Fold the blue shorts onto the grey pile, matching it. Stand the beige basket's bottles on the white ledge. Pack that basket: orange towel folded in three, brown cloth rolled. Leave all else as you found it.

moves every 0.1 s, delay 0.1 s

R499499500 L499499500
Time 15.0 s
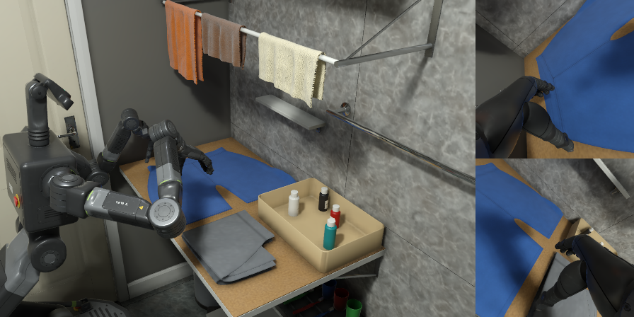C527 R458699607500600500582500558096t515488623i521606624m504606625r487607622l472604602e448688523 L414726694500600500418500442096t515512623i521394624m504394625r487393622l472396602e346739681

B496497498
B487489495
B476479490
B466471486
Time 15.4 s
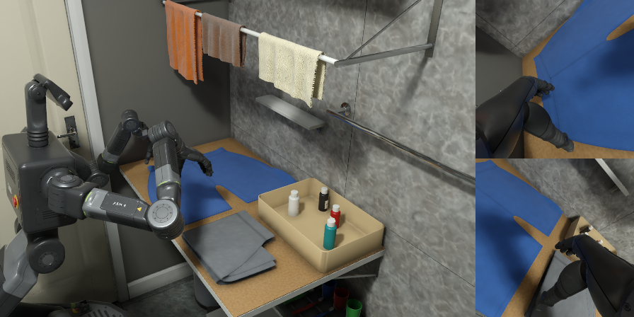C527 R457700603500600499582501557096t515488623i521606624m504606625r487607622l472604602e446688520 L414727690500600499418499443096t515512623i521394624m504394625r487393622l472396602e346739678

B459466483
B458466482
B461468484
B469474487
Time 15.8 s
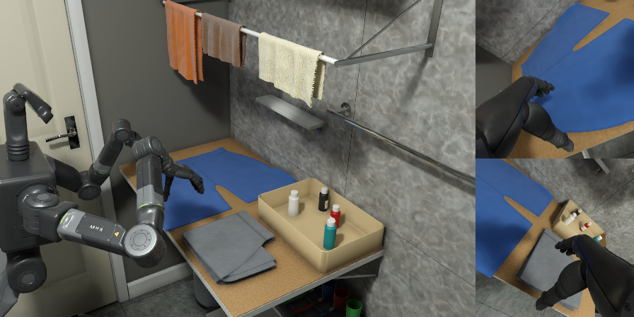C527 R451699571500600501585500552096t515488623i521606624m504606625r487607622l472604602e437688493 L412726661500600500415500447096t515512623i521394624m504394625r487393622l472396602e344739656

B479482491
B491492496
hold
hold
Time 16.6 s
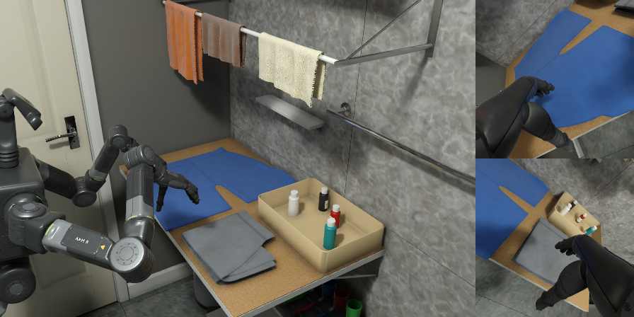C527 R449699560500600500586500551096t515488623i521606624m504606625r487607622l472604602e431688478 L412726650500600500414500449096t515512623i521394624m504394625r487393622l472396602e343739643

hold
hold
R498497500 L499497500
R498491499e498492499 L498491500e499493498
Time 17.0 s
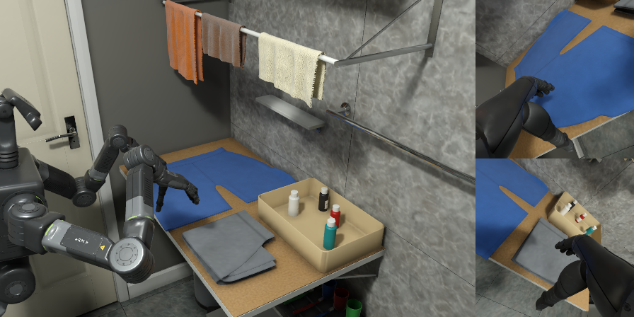C527 R449700560500600500586500551096t515488623i521606624m504606625r487607622l472604602e431688478 L412726650500600500414500449096t515512623i521394624m504394625r487393622l472396602e343739643

R498483499e496483498 L498483500500500499500e498484497
R497475500501500499500e495476498 L498476500e497477496
R497472500e495474500 L498473500e499474496
R499473501e496474500 L499473500e498473497
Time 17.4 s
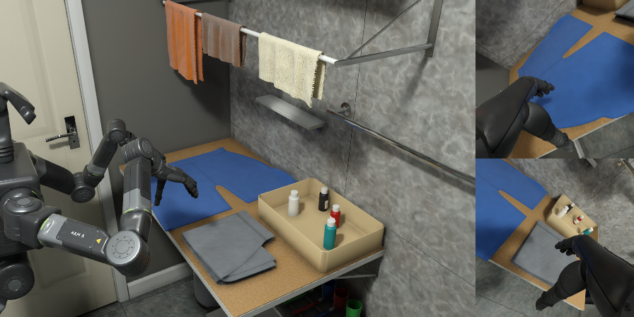C527 R448692560500600501586499551096t515488623i521606624m504606625r487607622l472604602e430682477 L412719650500600500414500449096t515512623i521394624m504394625r487393622l472396602e343733642

R500477501e495476500 L499476500e496475497
R499478501e495476499 L499478500e496476496
R498478500e496476499 L499478500e496476496
R498478500e496476499 L499479500e496477497
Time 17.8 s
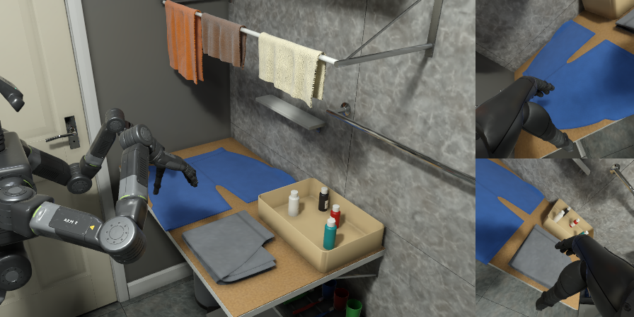C527 R448682560500600501586499551096t515488623i521606624m504606625r487607622l472604602e428671477 L412708650500600500414500449096t515512623i521394624m504394625r487393622l472396602e342722641

R499479501e496478499 L499480501e496478497
R499479501e497478500 L499480501e497478497
R499480501e497478500 L499480500e497478497
R499479500499500500500e497477500 L499480500e497478497
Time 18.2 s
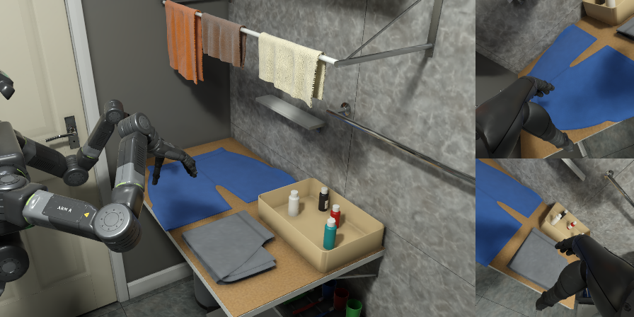C527 R448674560500600501586500551096t515488623i521606624m504606625r487607622l472604602e426662477 L412700650500600500414500449096t515512623i521394624m504394625r487393622l472396602e341713640

R499480500e497478499 L499481500e497479496
R499485500e497480498 L499486501500500500500e495482496
Re498488498 L499493501e496489497
R499498501 Le498496498
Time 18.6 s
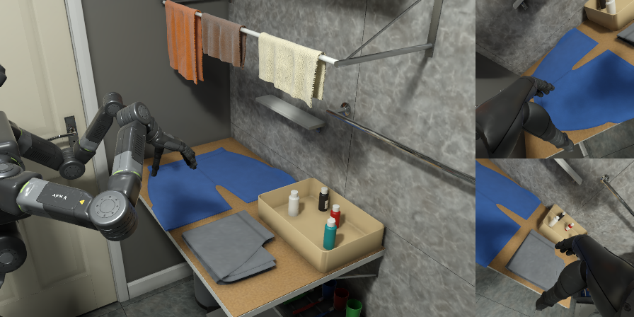C527 R449667560500600500586500551096t515488623i521606624m504606625r487607622l472604602e425653476 L412694650500600500414500449096t515512623i521394624m504394625r487393622l472396602e339704638

hold
L498498500500500500500
hold
hold
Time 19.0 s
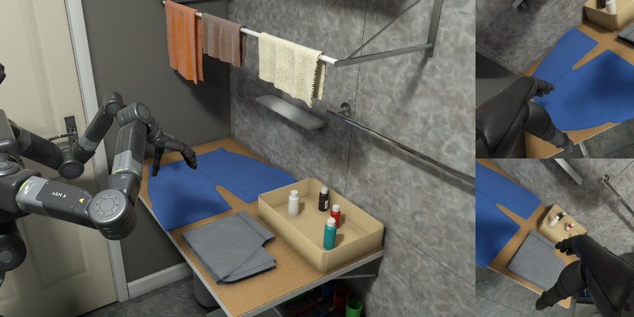C527 R449667560500600500586500551096t515488623i521606624m504606625r487607622l472604602e425652476 L412694650500600500414500449096t515512623i521394624m504394625r487393622l472396602e338703637

L499502513t500497501i500503501m500504500r500504500l500503502e492497515
R499498500 L499507527501500499500t500491501i500509501m500509500r500510500l500507504e482494529
L498511537t500488501i500511501m500512500r500512500l500509504e477494531
L497514539500500498500t500488500i500512500m500512500r500512500l501509504e479498522
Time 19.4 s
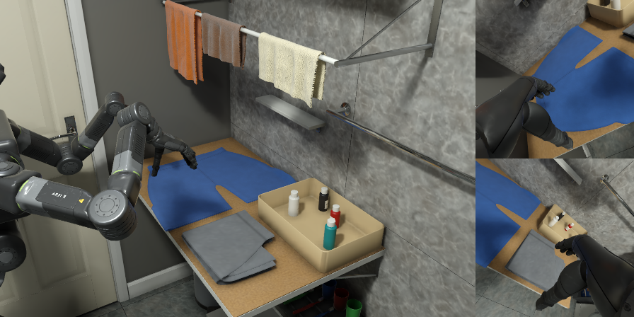C527 R449667560500600500586500551096t515488623i521606624m504606625r487607622l472604602e425652476 L412697659500600501414501449086t515504625i521403626m504402625r488402622l472402606e333701646

L496518541501500498500t500489500i500511500m500512500r500512500l501508503
L496522543501500498500t500488500i500511500m500512500r500512500l500509502
L495525545501500497500t500486500i500512500m500512500r500512500l500509502
L493529546501500497500t500496500i500501500m500501500r500505500
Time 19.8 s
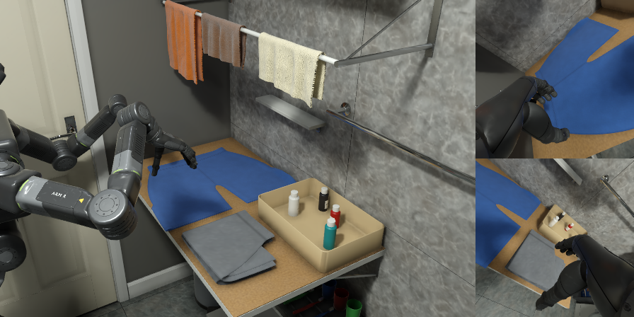C527 R449667560500600500586500551096t515488623i521606624m504606625r487607622l472604602e425652476 L411706677503600502414503449058t515489624i521417626m504417625r488417622l472414609e325702651

L491533545502500497500t501486499i500506500m500503500r500504500l500505500
L490534542t500499500m500504500r500503500l500504500
L489534537502499498500t500498500i500505500m500505500l500504500
L489531532502499497500t500497500i500503500m500502500
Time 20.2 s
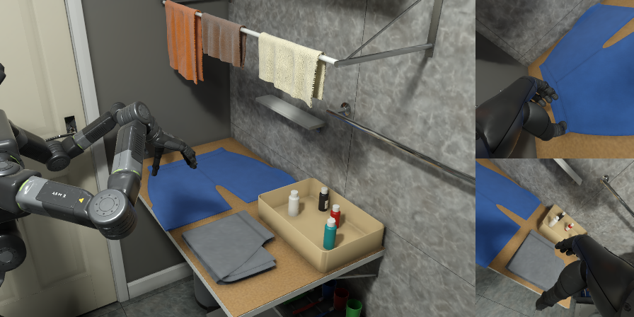C527 R449667560500600500586500551096t515488623i521606624m504606625r487607622l472604602e425652476 L408719693505600503414506449046t516482624i521422626m504420625r488421622l472419609e319704653

L489530526t500501500i500501500m500501500l500501500
L489528522m500501500
L490527517
L492523514
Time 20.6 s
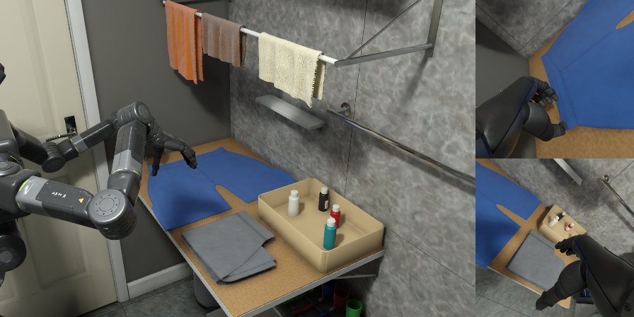C527 R449667560500600500586500551096t515488623i521606624m504606625r487607622l472604602e425652476 L403733704507600504414508449046t515483624i521423626m504422625r488422622l472420609e312706654

L495515508
hold
hold
L499498499
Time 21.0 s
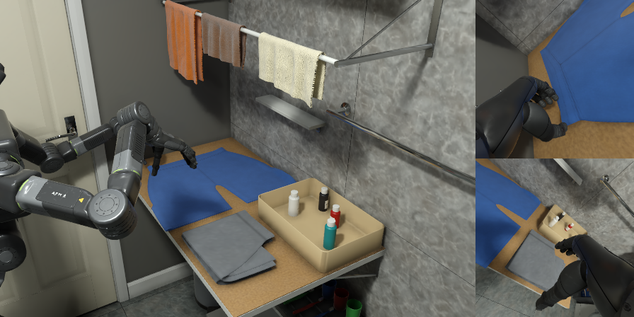C527 R449667560500600500586500551096t515488623i521606624m504606625r487607622l472604602e425652476 L402737707507600505414509449046t515484624i521423626m504422625r488422622l472420609e311706654

hold
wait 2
L499497499
hold
hold
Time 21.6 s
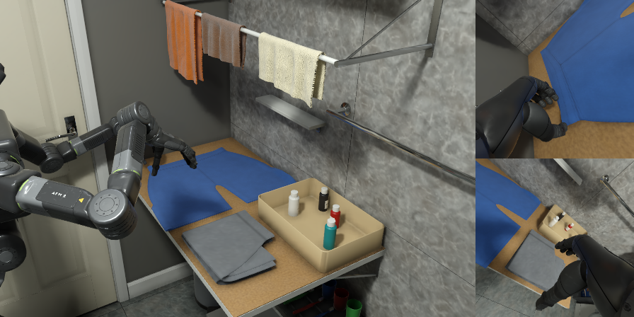C527 R449667560500600500586500551096t515488623i521606624m504606625r487607622l472604602e425652476 L402736706507600505414509449046t515484624i521423626m504422625r488422622l472420609e311706654

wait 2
R498500501501500501500
R496502505503501503500
R493506510506501505500
R490510516509502508500
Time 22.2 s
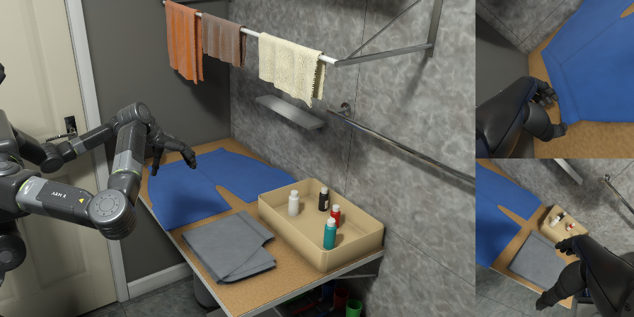C527 R448668561498600502586501550096t515488623i521606624m504606625r487607622l472604602e425652476 L402736706507600505414509449046t515484624i521423626m504422625r488422622l472420609e311706654

R487514522512502512500
R483516527514503516500
R478518531517505519500
R474518534519507523500
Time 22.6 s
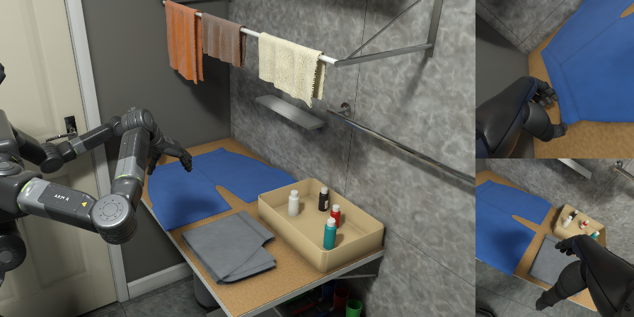C527 R442673571482597517587508548096t515488623i521606624m504606625r487607622l472604602e425658478 L402736706507600505414509449046t515484624i521423626m504422625r488422622l472420609e311706654

R471517536520509528500
R469515538522511534500e495527507
R468512537522513538500
R469509536522516544500
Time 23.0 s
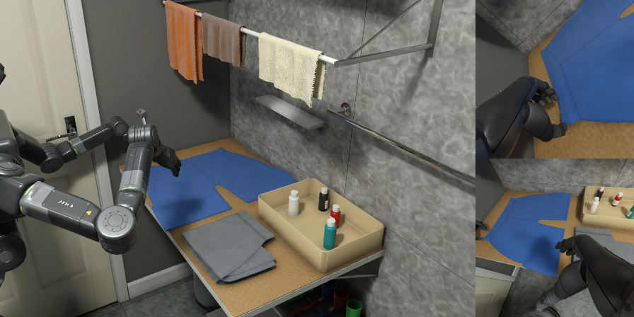C527 R428680589447568550584534542096t515488623i521606624m504606625r487607622l472604602e423671482 L402736706507600505414509449046t515484624i521423626m504422625r488422622l472420609e311706654

R473505533521518549500
R478502530520519553500e484538504
R483499526519520557500e481538503
R490497522518520559500e478538504
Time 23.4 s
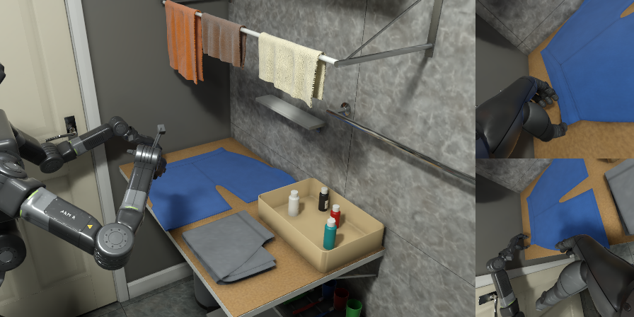C527 R418680603435514575560570539096t515488623i521606624m504606625r487607622l472604602e419683484 L402737706507600505414509449046t515484624i521423626m504422625r488422622l472420609e311706654

R496496519517519561500e476537505
R500498516516517563500e475534507
R505501512515515564500
R509505508515514565500
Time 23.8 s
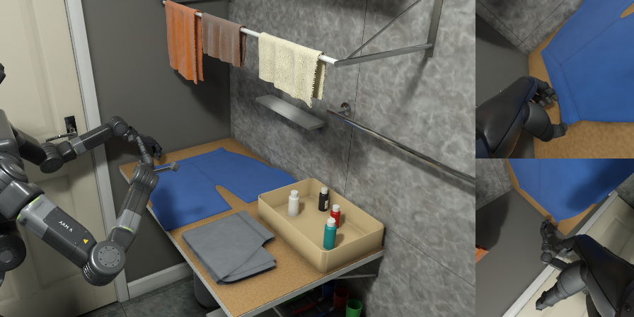C527 R417677612475452584499587550096t515488623i521606624m504606625r487607622l472604602e409698486 L402736706507600505414509449046t515484624i521423626m504422625r488422622l472420609e311706654

R512511503515513565500
R513518499516512565500
R514525495517511564500
R513531492518511563500e466525505
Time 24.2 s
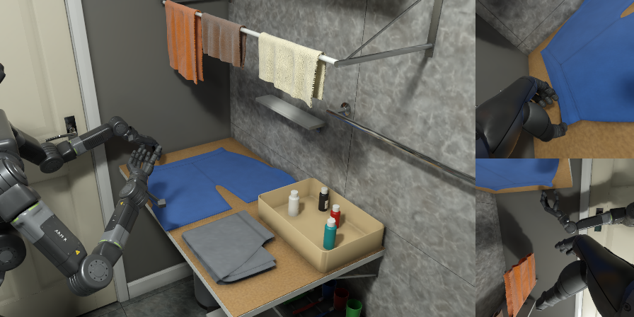C527 R425681614545445570443543570096t515488623i521606624m504606625r487607622l472604602e397711489 L402737707507600505414509449046t515484624i521423626m504422625r488422622l472420609e311706654

R510537489519511562500e465522504
R507541487520512558500e465519503
R504544485520513556500e464517503
R500545484519513551500e466514503
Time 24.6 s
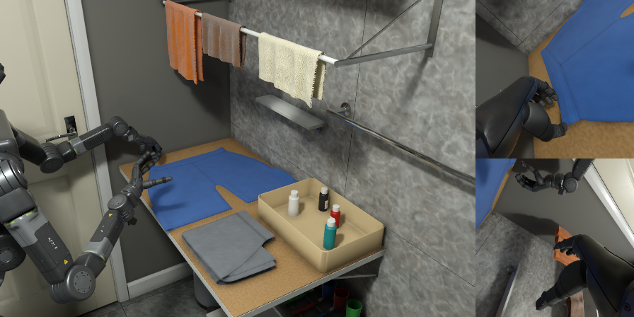C527 R431698609586491550450470581096t515488623i521606624m504606625r487607622l472604602e383720490 L402736707507600505414509449046t515484624i521423626m504422625r488422622l472420609e311706654

R496545483519514548500e467512502
R493543483519515543500e468510502
R490541483517515538500e471508502
R489537484515514534500e474506501
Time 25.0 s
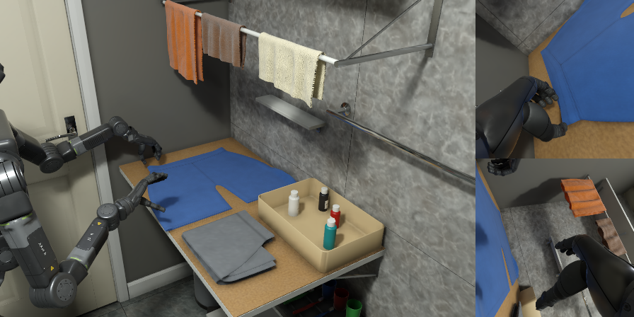C527 R430719602583541537503430572096t515488623i521606624m504606625r487607622l472604602e369725491 L401736707507600505414509449046t515484624i521423626m504422625r488422622l472420609e311706654

R488533485514514529500e477505501
R488529486512513525500e479504502
R489525488509511520500e482502501
R491519490507510517500e486501501
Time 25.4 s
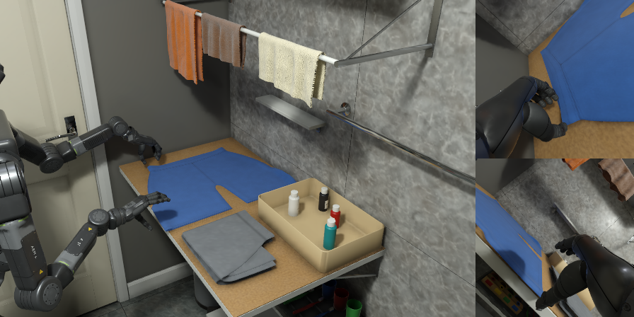C527 R425735596566567533547428552096t515488623i521606624m504606625r487607622l472604602e359727491 L401737706507600505414509449046t515484624i521423626m504422625r488422622l472420609e311706654

R493514492506508512500e490501501
R495509494504505508500
R497504497
hold
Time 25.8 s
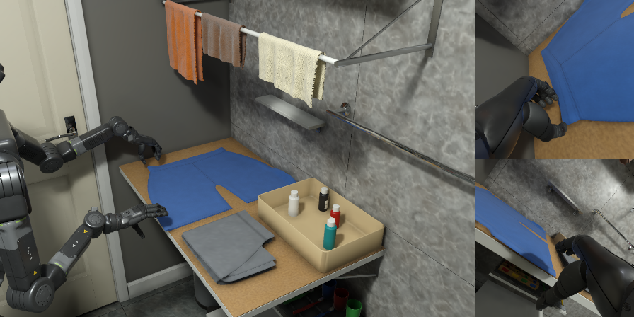C527 R421742592556576533566435539096t515488623i521606624m504606625r487607622l472604602e354728491 L401736707507600505414509449046t515484624i521423626m504422625r488422622l472420609e311706654

R500500499500500500500
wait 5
R501498498
hold
R500499499
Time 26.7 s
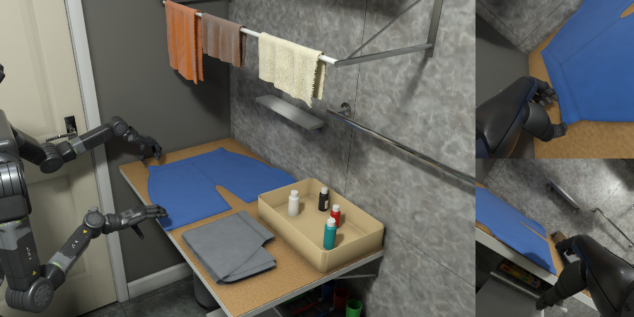C527 R421742592555576533566436539096t515488623i521606624m504606625r487607622l472604602e354728491 L401736707507600505414509449046t515484624i521423626m504422625r488422622l472420609e311706654

hold
hold
R502500500t500502501i500498501m500498500r500498500l500499501 L500500499
R504500501t500507501i500493501m500492500r500492500l500495503 L501501499
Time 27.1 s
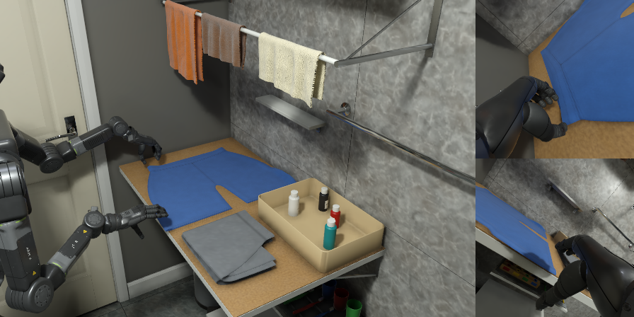C527 R421742592555576533566436539096t515488623i521606624m504606625r487607622l472604602e354728491 L401736707507600505414509449046t515484624i521423626m504422625r488422622l472420609e311706654

R505500501t500511501i500489501m500488500r500488500l500492504 L501502499499500501500
R504501501t500512501i500487500m500488500r500488500l500492504 L501502499
R504501502t500512500i500489500m500488500r500488500l501492504 L501502499
R504501502t500512500i500488500m500488500r500488500l501493503 L501502499500500501500
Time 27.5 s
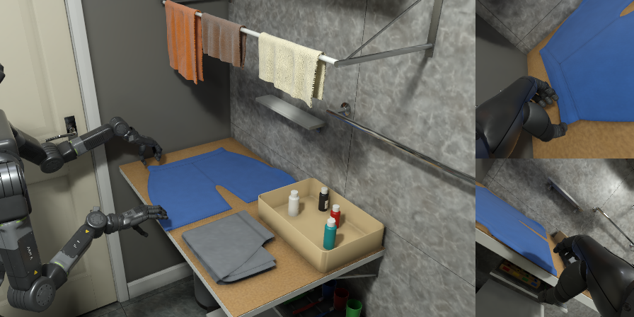C527 R423743593555577533566436539075t515502625i521590625m504592625r488592622l472595607e355728492 L402738706507600504414508449046t515484624i521423626m504422625r488422622l472420609e312706654

R505501501t500512500i500488500m500488500r500488500l501490502 L500502499
R505502501t500502500i500499500m500497500r500494500l500492501 L500502499500500501500
R504502502t500509500i500497500m500498500r500495500l500492500e508499502 L500503499
R504502502t500501500i500498500m500498500r500498500l499500500e511499501 L501503500499500501500
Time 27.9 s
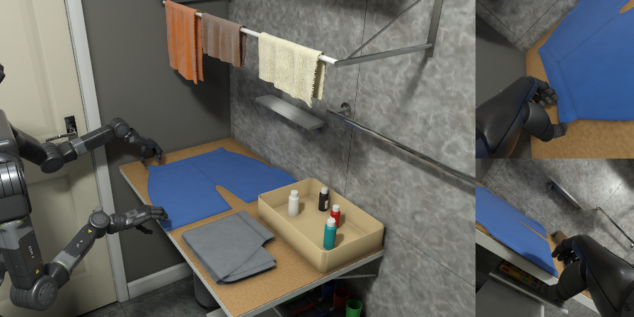C527 R424744594555577533566436539057t515510625i521583626m504583625r488582622l473585609e356728493 L402739706505600503414506449046t515484624i521423626m504422625r488422622l472420609e312706654

R505502501t500503500i500495500m500495500r500496500l500496500e512498500 L501503500
R505503501500501501500t500502500i500496500m500495500r500498500e511499500 L501503499
R504503502t500512498i500494499m500497499 L500503499
R504504502500500500500t500501500i500499500m500498500l500499500 L500504499
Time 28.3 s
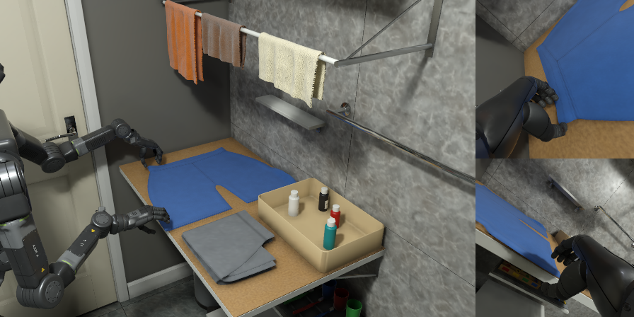C527 R426745595555577532566436539049t515515625i521578625m504578625r488578622l473580609e360727493 L402741707505600502414505449046t515484624i521423626m504422625r488422622l472420609e313706654

R504504502t500504500i500497500m500498500 L500503499
R505504501t500496501i500502501m500500501 L500503499
R504504501t500498500i500501500 L500504499
R503504501m500501500 L501504499
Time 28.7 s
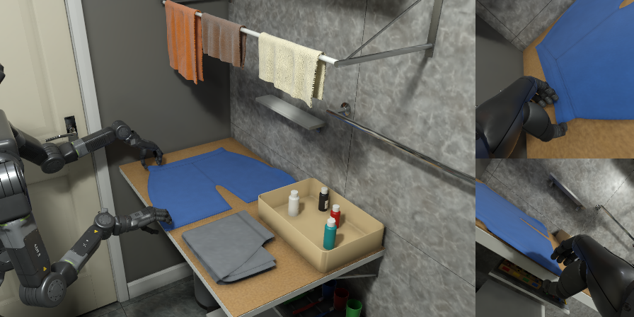C527 R428747596555577532566436539043t515518625i521576626m504577626r488578622l473580609e362727495 L402743707505600502414505449046t515484624i521423626m504422625r488422622l472420609e313706653

R502503501 L501503499
R502504500 L500503499
R502504500 L500503499
R501504500 L500503499
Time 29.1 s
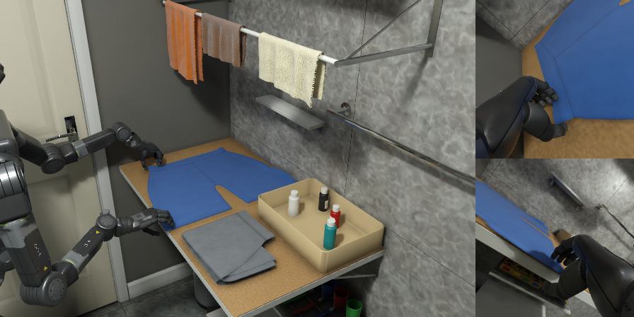C527 R429749597555577532566436539046t515516624i521577625m504578625r488578622l473580609e362728496 L402745707505600503414505449046t515484624i521423626m504422625r488422622l472420609e313706653

R501504500 L500503499
R501504499 L500503499
R501504499 L500503499
R500503499 L500504499i500499500
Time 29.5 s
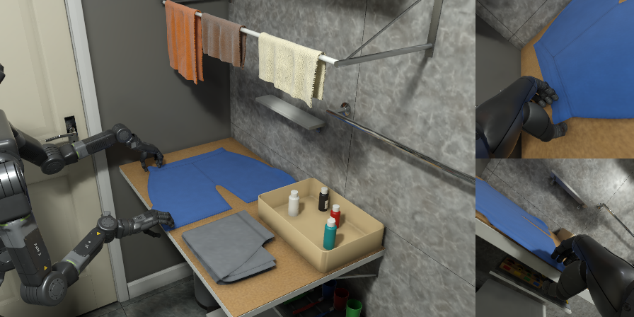C527 R429751597555577532566436539046t515516624i521577625m504578625r488578622l473580609e362728496 L402746707505600503414505449046t515484624i521423626m504423625r488422622l472420609e313707653

R500502499
Lt500499500
R501501500m500499500
Ri500499500
hold
R500501499m500498500 Lt500495500i500505500m500505500r500505500l500504500
hold
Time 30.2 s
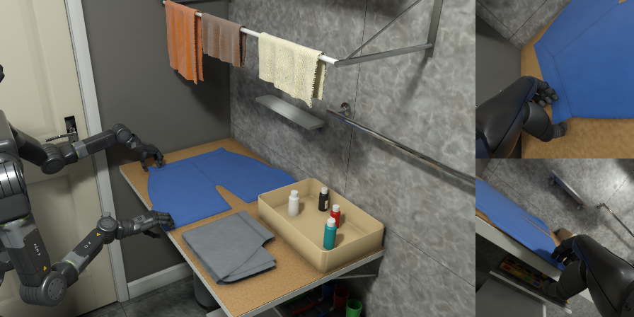C527 R429752597556576533566436539047t515516624i521578625m504578625r488578622l473580609e361728496 L402746707505600502414505449046t515484624i521423626m504422625r488422622l472420609e314706653

R499501499i500498500 Li500506500m500505500r500505500l500504500
R498501498 Li500506500m500506500r500505500l500504500
R497501497 L500503499i500506500r500505500l500505500
R496501497m500497499 Li500507500m500506500r500505500
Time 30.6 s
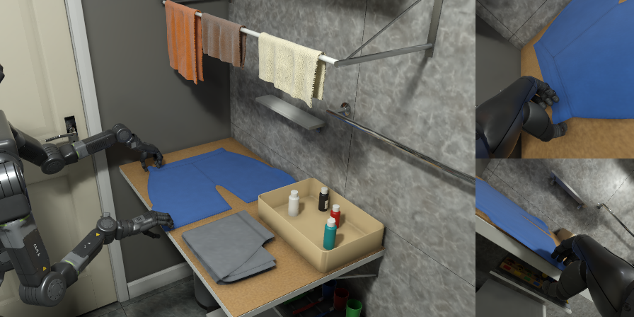C527 R429752597556576533566436539047t515516624i521578625m504579626r488578622l473580609e361728496 L402746707505600502414505449041t515484624i521428626m504427626r488428622l472425609e314706653

R495501497i500497500m500496499 Lt500494500i500507499m500506499r500505500l500505500
R495501497 L499503499i500508499m500506499r500505500l500505500
R496501497m500496499 Lt500494500i500508499m500506499r500505500l500505500
R496501497i500497500 L499502499t500493500m500505500r500505500l500506500
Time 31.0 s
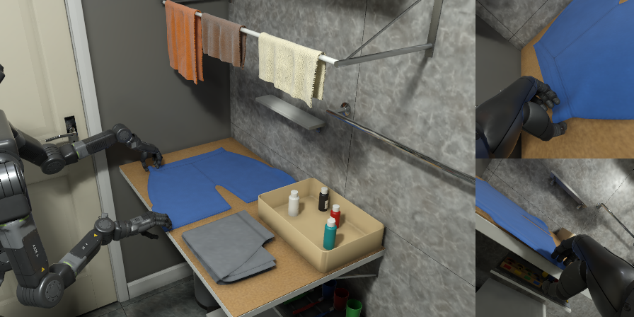C527 R427752596556576533566435539047t515516624i521578626m504579625r488578622l473580609e360728495 L402746707505600503414505449033t515482625i521434626m504433625r488434622l472431609e314707653

R496501498m500495499 Lt500493500i500505500m500504500r500505500l500506500
R497501498i500496499 Lt500492499i500505500m500504500r500505500l500506500
Lt500492499i500505500m500505500r500505500l501506500
R499501499 Lt500492499i500506499m500505500r500505500l501506500
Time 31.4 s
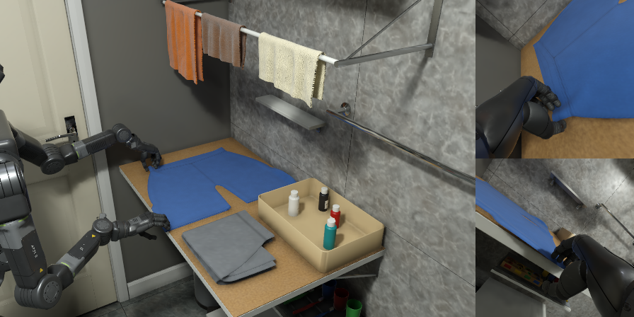C527 R426752595556576533566435539047t515516624i521578626m504578625r488578622l473580609e359728494 L402746707505600502414505449023t515477625i521439626m504438625r488440622l472438609e313707653

Ri500496500 Lt500495500i500507499m500505500r500505500l500506500
Lt500495500i500507499m500506499r500505500l500506500
Rm500495499 Lt500495500m500506499r500506500l500506500
Lt500494500i500506500m500506500r500506500l500506500
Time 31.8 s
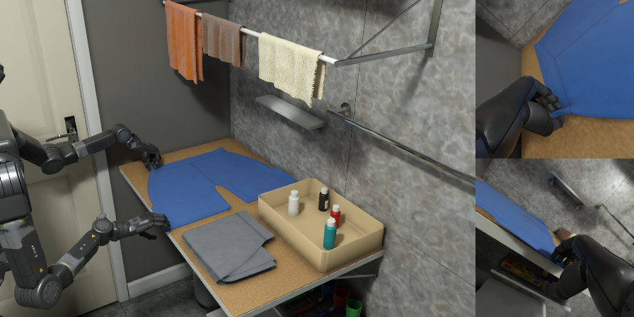C527 R426752595556576533566435539046t515516624i521578625m504578625r488578622l473580609e359728494 L403746707505600503414506449012t515470624i521444626m504443626r488446622l472445610e313707653

Lt500494500i500506499m500505500r500505500
Lt500493500i500507499m500506500
Ri500496499 Lt500492499i500506498m500505499
Lt499494499i500503499m500502499
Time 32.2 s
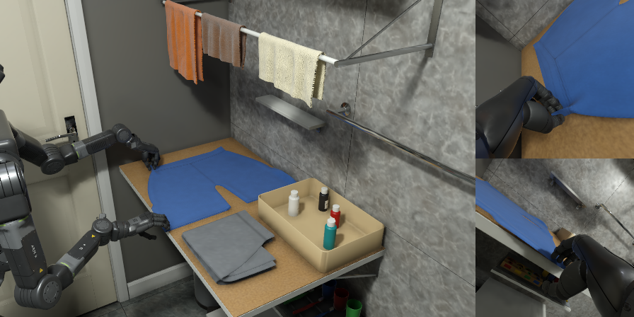C527 R426752595556576533566435539046t515516624i521578626m504578625r488578622l473580609e359728494 L402746707505600503414506449004t516467625i522449626m504447626r488453622l472451610e313707653

Lt501482494i499508497m501506497
Lt502470488i498514494m501509495
R500499500 Lt504462482i497519491m501512494
R501497502
R504496503i499496500 Li493517492
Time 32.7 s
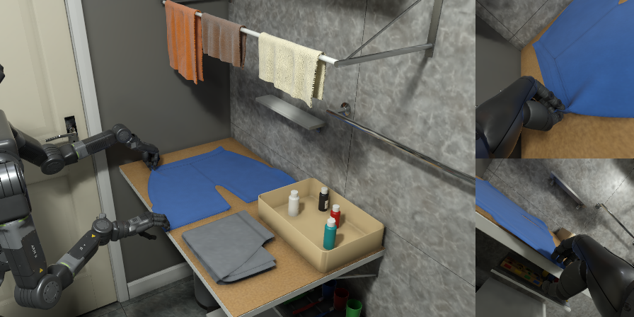C527 R426751595556577532566436539045t515516624i521576625m504576625r488578622l473580609e359728494 L402746706505600503414506449000t516461624i524450626m504450625r488453622l472451610e313707653

R506496505i499498501 Li496520490m501510495
R508498506i500501501m500500501
R510500506i500503500m500503501e510499506
R508502504i501503500m500504501 Li497521490
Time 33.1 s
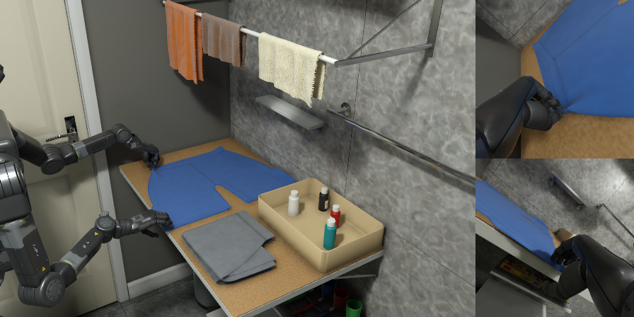C527 R428751597555577532566436539043t515516624i521574626m504574625r488578622l473580609e360728496 L402746706505600503414506449000t515460624i522449626m505450625r488453622l472451610e313707652

R505504502
R502506501e504499501
R501506500i500501500e506498499
R501506500e505499499
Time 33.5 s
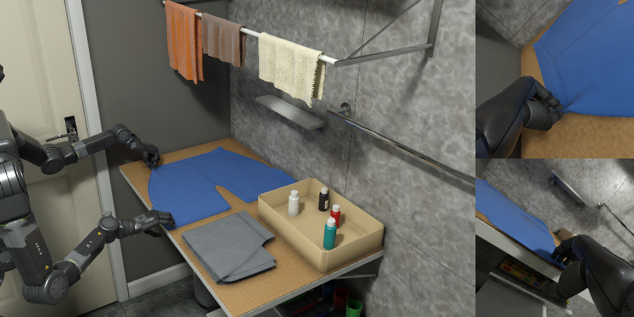C527 R430752598556576533566435539046t515516624i521577625m504578625r488578622l473580609e363727497 L402746706505600503414506449000t515460624i522449626m505450625r488453622l472451610e313707652

hold
Ri500499500
hold
Rm500498500
Ri500498500
hold
R500505499
R499505498
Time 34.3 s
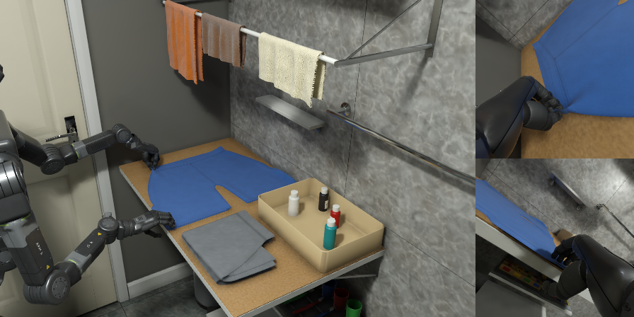C527 R430752598556576533565435538047t515516624i521578625m504578625r488578622l473580609e364727497 L402746706505600503414506449000t515460624i522449626m505450625r488453622l472451610e313707652

R498505498m500497500
R497504497i500496500m500496500
R495504496
R493504495m500494500
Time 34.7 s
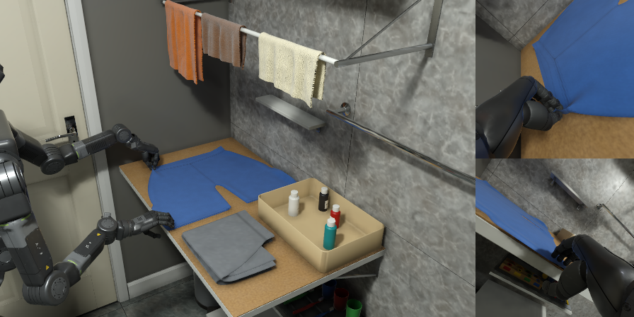C527 R429752597556576533565435539049t515516624i521580625m504580626r488578622l473580609e363727496 L402746706505600503414506449000t515460624i522449626m505450625r488453622l472451610e313707652

R492504495i500494500
R493504495i500493500m500493499
R494504496m500492499
R495504496i500492499m500491498
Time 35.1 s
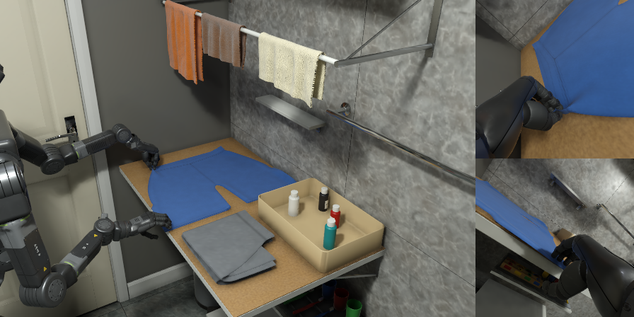C527 R427752596556576533565435539049t515516624i521580626m504581626r488578622l473580609e362727495 L402746706505600503414506449000t515460624i522449626m505450625r488453622l472451610e313707652

R496504497i500492499m500490498
Ri500492499r500499500
Rm500490497
Ri500492499m500490497
Rm500489497
Rr500499500
R498504498t500502500i500496499m500495499r500497500l500498500
R501501500t500505500i500499500m500499500r500495500l500496500
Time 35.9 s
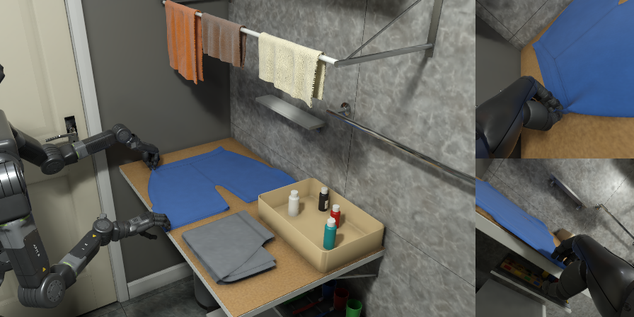C527 R426752596556576533565435539047t515516624i521578625m504579625r488578622l473580609e361727494 L402746706505600503414506449000t515460624i522449626m505450625r488453622l472451610e313707652

R504498502r500495500l500496500
R506496503t500504500i500500501m500499500r500495500l500496500
R507495503t500504500i500501500m500500499r500495500l500496500
R506495503m500501500r500495500l500495500
